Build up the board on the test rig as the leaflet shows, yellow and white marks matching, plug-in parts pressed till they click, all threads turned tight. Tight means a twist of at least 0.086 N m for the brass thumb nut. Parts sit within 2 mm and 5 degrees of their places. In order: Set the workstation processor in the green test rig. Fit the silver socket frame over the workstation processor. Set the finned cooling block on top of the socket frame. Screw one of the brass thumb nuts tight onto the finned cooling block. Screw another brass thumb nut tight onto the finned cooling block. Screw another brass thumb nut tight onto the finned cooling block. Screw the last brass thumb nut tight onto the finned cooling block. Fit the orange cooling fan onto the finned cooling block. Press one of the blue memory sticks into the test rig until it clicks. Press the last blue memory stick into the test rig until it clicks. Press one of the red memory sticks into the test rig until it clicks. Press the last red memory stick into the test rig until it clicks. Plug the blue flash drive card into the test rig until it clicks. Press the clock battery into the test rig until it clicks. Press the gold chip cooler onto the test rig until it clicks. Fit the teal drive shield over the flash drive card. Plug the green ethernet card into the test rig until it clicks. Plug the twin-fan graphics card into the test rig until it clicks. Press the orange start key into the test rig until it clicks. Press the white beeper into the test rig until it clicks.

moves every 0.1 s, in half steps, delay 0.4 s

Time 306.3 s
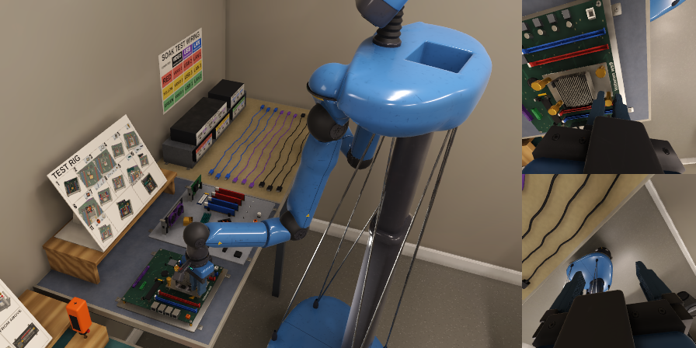C535 R579770694500600500577500564094e608734623 L464777488500600500587500451018e536733518

L500498500500386500500
L500500500500384500500
L500500500500384500500
L500500500502384499500
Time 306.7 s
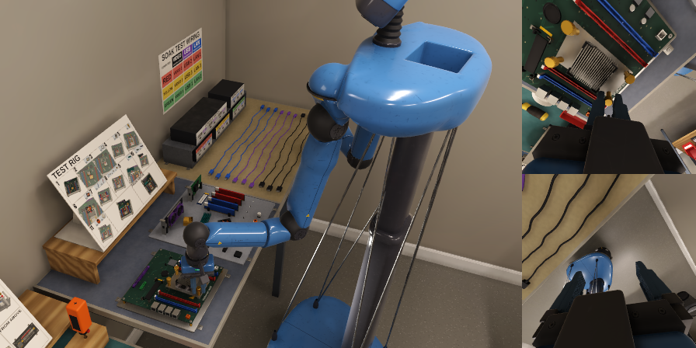C535 R579770694500600500577500564094e608734623 L464778488500600500596500527018e536733518

L500500500502384499500
L500500500500386500500
L500498500500386500500
L500498500500384500500
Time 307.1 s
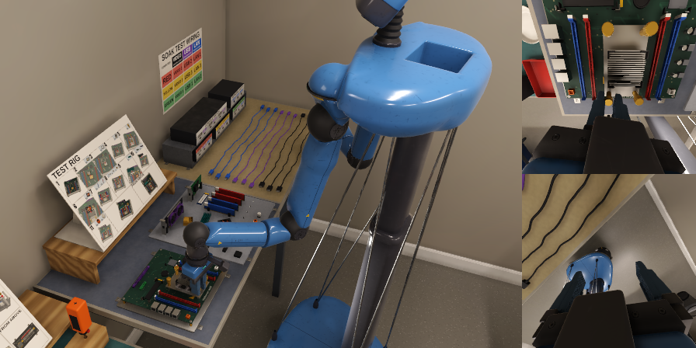C535 R579770694500600500577500564094e608734623 L464777488500600500530500596018e536733518

L500500500500384500500
L500500500500384500500
L502500499500384500500
L500500500500386500500
